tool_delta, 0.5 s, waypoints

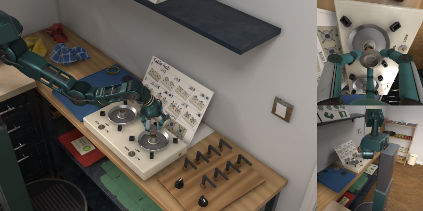R -34 1201 1319, -1 100 0, -96 -1 -28, 52, tips 0 -33 152, 31 18 152, -30 17 152. Base. Camera 1343, 0 63 78, 100 0 0

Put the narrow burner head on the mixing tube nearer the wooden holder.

R506491510501501500485t500511497i488492496m513493495 B500500500
